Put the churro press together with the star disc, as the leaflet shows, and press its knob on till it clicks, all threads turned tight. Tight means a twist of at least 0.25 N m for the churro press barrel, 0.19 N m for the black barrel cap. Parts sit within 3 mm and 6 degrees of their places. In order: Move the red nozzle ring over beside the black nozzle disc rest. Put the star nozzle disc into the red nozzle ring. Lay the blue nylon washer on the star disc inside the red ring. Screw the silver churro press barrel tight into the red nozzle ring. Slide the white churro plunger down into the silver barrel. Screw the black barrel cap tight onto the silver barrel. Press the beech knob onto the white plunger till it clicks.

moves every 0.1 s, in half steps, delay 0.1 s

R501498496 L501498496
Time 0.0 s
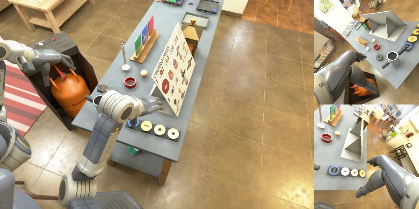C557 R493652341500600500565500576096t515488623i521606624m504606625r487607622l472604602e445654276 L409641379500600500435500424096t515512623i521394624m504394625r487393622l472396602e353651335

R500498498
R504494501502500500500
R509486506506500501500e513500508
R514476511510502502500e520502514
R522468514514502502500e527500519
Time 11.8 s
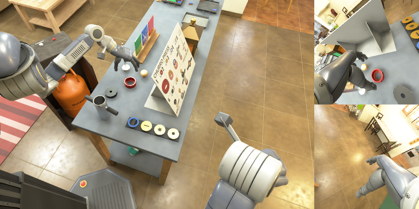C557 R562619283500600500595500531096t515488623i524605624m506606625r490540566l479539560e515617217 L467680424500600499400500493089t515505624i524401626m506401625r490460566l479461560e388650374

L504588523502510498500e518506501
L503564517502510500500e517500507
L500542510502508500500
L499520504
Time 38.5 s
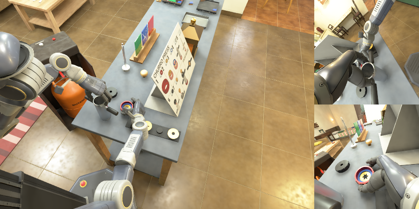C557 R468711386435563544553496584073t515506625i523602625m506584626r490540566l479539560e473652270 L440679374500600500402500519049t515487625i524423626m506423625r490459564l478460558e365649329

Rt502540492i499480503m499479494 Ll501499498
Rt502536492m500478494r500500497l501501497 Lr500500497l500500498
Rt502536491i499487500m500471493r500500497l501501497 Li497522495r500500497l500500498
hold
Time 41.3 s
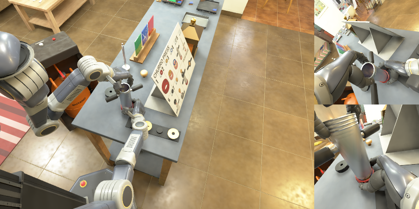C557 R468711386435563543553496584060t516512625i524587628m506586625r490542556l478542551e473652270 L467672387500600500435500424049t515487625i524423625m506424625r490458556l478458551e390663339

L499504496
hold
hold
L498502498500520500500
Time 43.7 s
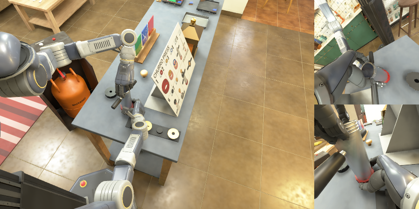C557 R468711386436563544553496584060t515512625i524587628m506586625r490543556l478542551e473653270 L467673387500600499520501598049t515488624i524423625m505424626r490457556l478458551e403632397

L499502496500498500500t501482498i499510499m501508498
Lt500494500i500503500m500503500
L496502497500498500500t500501500i500499500m500499500
L496502497500494500500t500502500i500497500m499498500
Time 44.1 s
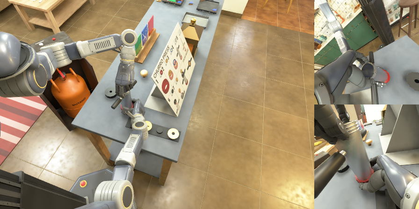C557 R468711386436563544553496584060t515512625i524587628m506586625r490543556l478542551e473653270 L467673386500600499519501598051t515489624i525423626m506424626r490457556l478458551e403632397

L498502498500478500500t501502500i500496500m500496500
L498502498500460500500t501503500i500496500m500496500
L499500496500436500500t501504500i500494500m500492500r500501502l501502504
L501498496500416500500t500501500i499495500m501494500r500502506l500501503
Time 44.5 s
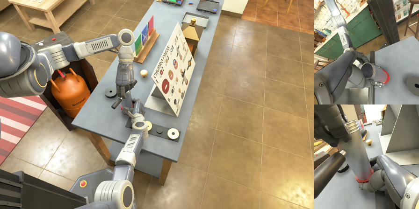C557 R468711386435563544553496584060t515512625i524587628m506586625r490543556l478542551e473653270 L467674387500600499496501600058t515492624i525419626m505419626r490457556l478458551e396636393

L500496498500404500500t500499500r500501504l501502506
L500496498500396500500r500501503e441554419
L500498498500392500500r500500502l500500503
L500498498500392500500l500500502
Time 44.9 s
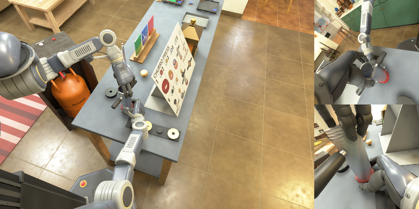C557 R468711386435563544553496584060t515512625i524587628m506586625r490543556l478542551e473652270 L467674387500600499429501570063t515493624i524415626m506414626r490459561l479461557e384647376

L498500498500394500500m500500499r500500502l500500502e482556391
L498500498500392502500r500500502
L498498500500392502500r500500502e526552385
L498498500502392502500r500500502
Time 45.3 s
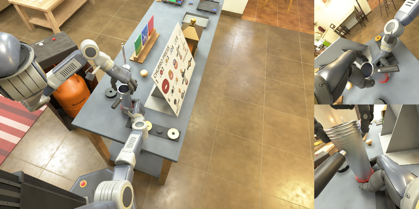C557 R468711386435563544553496585060t515512625i524587628m506586625r490543556l478542551e473653270 L467674387500600499400500496063t515492624i524415626m506414625r490459564l478461559e383659351

L498498502502390502500e534526421
L498498502502390502500r500501501
L496498501500390500500
L496500501500390500500
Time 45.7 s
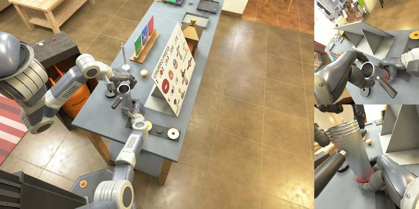C557 R468711386435563544553496584060t515512625i523587628m506586625r490543556l478542551e473652270 L467674387500600499427500431063t515492624i524415626m506414625r490459565l478461559e389663339

L494500499500390502500
L494502497499390504500
L497502495499390504500e641500435
L497502493499392504500
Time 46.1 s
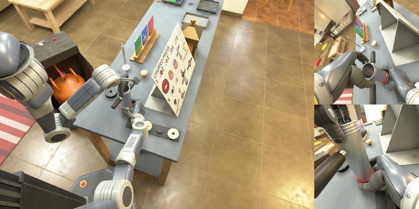C557 R468711386435563544553496584060t515512625i523587628m506586625r490543556l478542551e473652270 L467673388502600500512500401063t515492624i524415626m506414625r490460566l479461559e418667327

L495502493497398504500t500499500e642464431
L495502495497408504500e642444427
L497504493499428504500e616440439
L497502493499450504500e582448461
